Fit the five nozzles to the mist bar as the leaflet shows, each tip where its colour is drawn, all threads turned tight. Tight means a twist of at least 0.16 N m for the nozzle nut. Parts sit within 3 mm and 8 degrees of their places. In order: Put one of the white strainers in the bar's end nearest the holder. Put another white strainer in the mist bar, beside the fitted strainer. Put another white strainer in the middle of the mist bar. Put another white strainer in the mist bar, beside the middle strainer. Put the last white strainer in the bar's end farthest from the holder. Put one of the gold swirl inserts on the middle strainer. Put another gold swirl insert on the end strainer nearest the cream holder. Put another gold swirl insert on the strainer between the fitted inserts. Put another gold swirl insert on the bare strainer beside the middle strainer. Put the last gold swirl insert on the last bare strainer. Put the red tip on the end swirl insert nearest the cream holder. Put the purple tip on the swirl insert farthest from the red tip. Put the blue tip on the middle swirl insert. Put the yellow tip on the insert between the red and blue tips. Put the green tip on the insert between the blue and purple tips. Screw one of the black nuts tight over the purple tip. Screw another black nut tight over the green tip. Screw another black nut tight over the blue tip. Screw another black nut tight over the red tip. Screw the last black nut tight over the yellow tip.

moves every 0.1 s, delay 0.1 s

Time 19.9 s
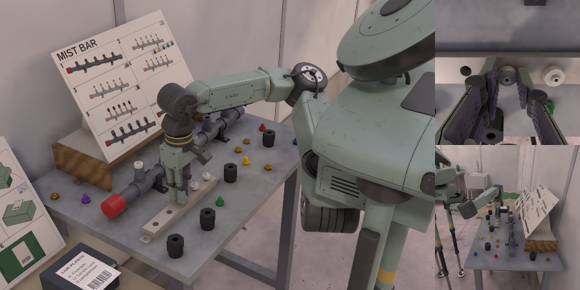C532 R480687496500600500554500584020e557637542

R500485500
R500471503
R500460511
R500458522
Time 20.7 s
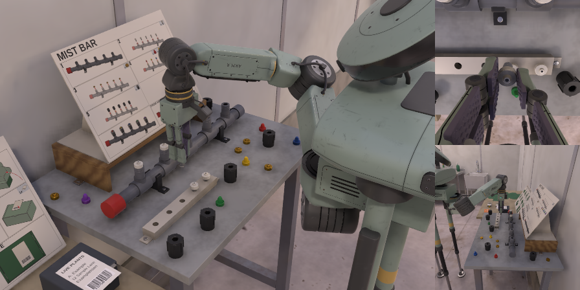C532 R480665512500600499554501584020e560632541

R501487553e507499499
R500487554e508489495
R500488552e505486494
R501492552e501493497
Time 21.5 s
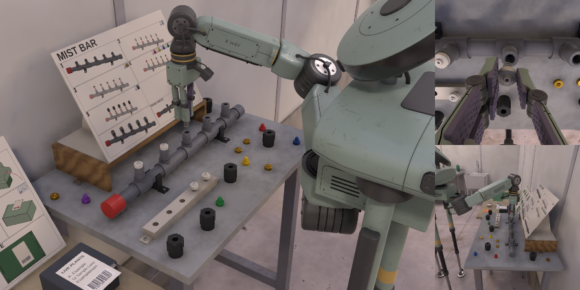C532 R480660550501600499554501584020e564631540

hold
hold
R499509500
R500517500
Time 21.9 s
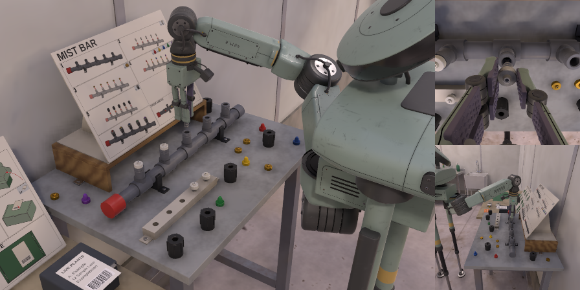C532 R480660550500600500554500584020e564631540

R500522500
R501520500
R500516500
R500511500
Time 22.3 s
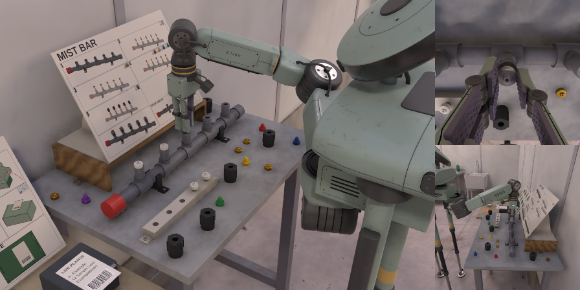C532 R480669550500600500554500584020e565635542

R500506499
hold
R500501500
hold
R500501500500500500518
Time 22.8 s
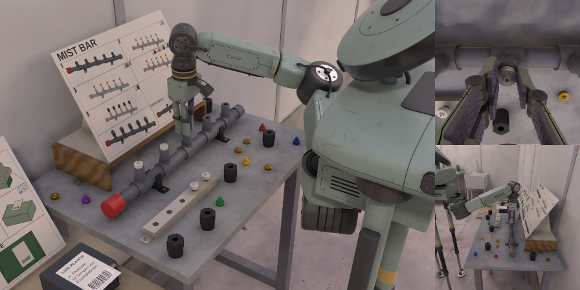C532 R480671550500600500554500584020e566636542

hold
hold
hold
hold
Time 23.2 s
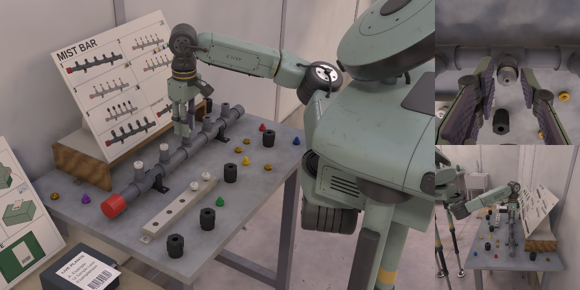C532 R480671550500600500554500584034e566636542

hold
R500498500
R500487499
R501476495
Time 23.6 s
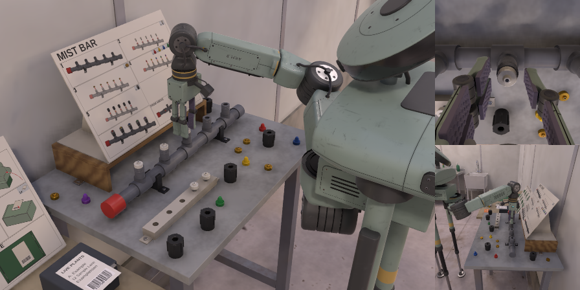C532 R480670550500600500554500584038e566636542

R503476481
R505485466
R506501456
R507513454500500500500
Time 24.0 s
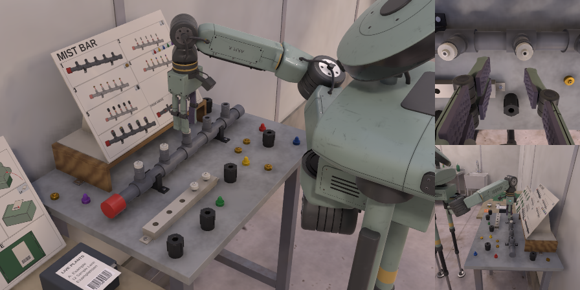C532 R482662540500600500554500584038e566632540

R507520454
R507522453e507501500
R507522453
R507523455
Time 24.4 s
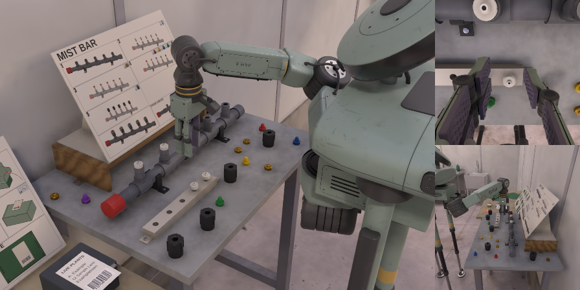C532 R485670521500600501554499584038e570632540

R505522465
R503520475
R502512488
hold
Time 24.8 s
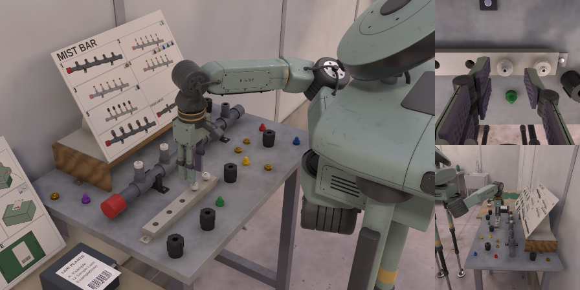C532 R487679508500600501555499584038e569633541

R500500500
hold
R500501499
R500509499
R500516499
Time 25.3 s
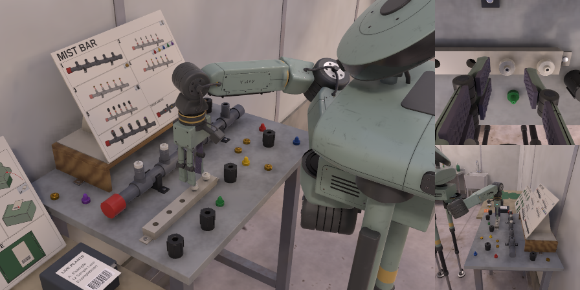C532 R487679508500600500554500584038e569634541

R500517500
R500514500
R500508499
hold
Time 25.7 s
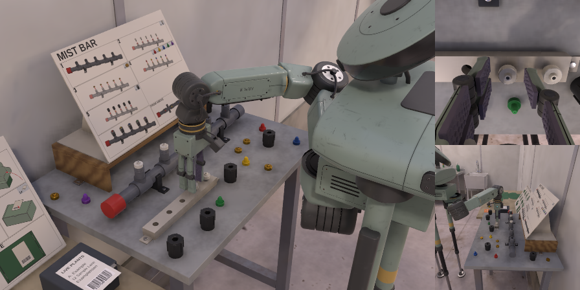C532 R487686507500600500554500584038e569637542

hold
hold
R500500500500500500475
hold
hold
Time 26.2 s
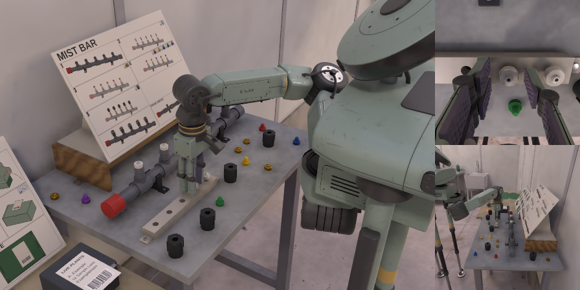C532 R487686507500600500554500584037e569637542

hold
hold
R500500500
hold
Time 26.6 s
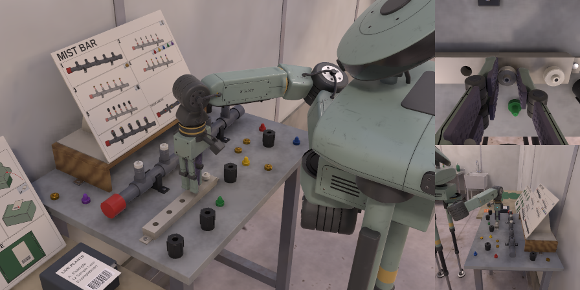C532 R487686507500600500555500584020e569637542

hold
R500493500500500500490
R500479501
R501465505
R501456512500501500500e504481492
